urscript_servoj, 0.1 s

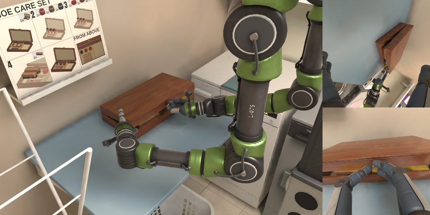R joints -10 -11 79 105 -30 -13, 561 -106 980, 96 -2 -27, -2 -100 0, 5, tips 0 -18 144, 12 0 146, -12 8 146. L joints 26 -11 97 85 -63 103, 504 214 1032, 45 -54 -71, 69 -29 66, 126, tips 0 103 127, 12 -101 129, -12 -100 130. Torso joints 839. Base. Camera -179 808 1815, 53 -61 -59, -75 -66 -1
servoj([-0.1774, -0.1882, 1.3710, 1.8269, -0.5260, -0.2296]) # right
rq_move(244) # right
set_thumb([0.000, -0.018, 0.144]) # right
set_index([0.012, 0.000, 0.146]) # right
set_middle([-0.012, 0.008, 0.146]) # right
servoj([0.4534, -0.1915, 1.6894, 1.4784, -1.0980, 1.7925]) # left
rq_move(0) # left
set_thumb([0.000, 0.103, 0.127]) # left
set_index([0.012, -0.101, 0.129]) # left
set_middle([-0.012, -0.100, 0.130]) # left
set_torso([0.839])
set_base([0.000, 0.000, 0.0000])

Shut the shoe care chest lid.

servoj([-0.1753, -0.1715, 1.3292, 1.8927, -0.5317, -0.3037]) # right
rq_move(255) # right
set_thumb([0.000, -0.013, 0.142]) # right
set_index([0.012, 0.003, 0.147]) # right
set_middle([-0.012, 0.001, 0.142]) # right
servoj([0.4519, -0.1905, 1.6882, 1.4778, -1.0965, 1.7930]) # left
set_thumb([0.000, 0.103, 0.126]) # left
set_index([0.012, -0.102, 0.128]) # left
set_middle([-0.012, -0.103, 0.128]) # left
set_base([0.000, 0.000, 0.0001])
